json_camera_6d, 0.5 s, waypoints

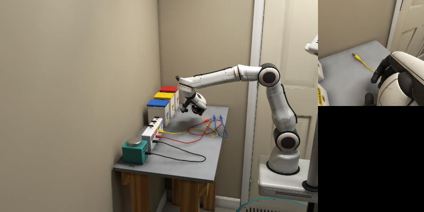R 187 37 1856, -28 66 70, 91 -6 42, 16, tips 24 41 154, 24 93 156, 9 62 105, -14 57 94, -30 55 84. Base. Camera 1624, -4 -93 -36
{"arm": {"position": [0.187, 0.037, 1.856], "rotation": [-0.323, -0.746, 0.582, 0.905, -0.064, 0.420], "gripper": 0.016, "thumb": [0.024, 0.041, 0.154], "index": [0.024, 0.093, 0.156], "middle": [0.009, 0.062, 0.105], "ring": [-0.014, 0.057, 0.094], "little": [-0.030, 0.055, 0.084]}, "base": [0.000, 0.000, 0.000]}

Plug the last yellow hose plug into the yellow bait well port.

{"arm": {"position": [0.272, 0.013, 1.993], "rotation": [0.020, -0.788, 0.616, 0.999, -0.012, -0.048], "gripper": 0.015, "thumb": [0.024, 0.041, 0.154], "index": [0.024, 0.093, 0.156], "middle": [0.009, 0.062, 0.105], "ring": [-0.014, 0.057, 0.094], "little": [-0.030, 0.055, 0.084]}, "base": [0.000, 0.000, 0.000]}
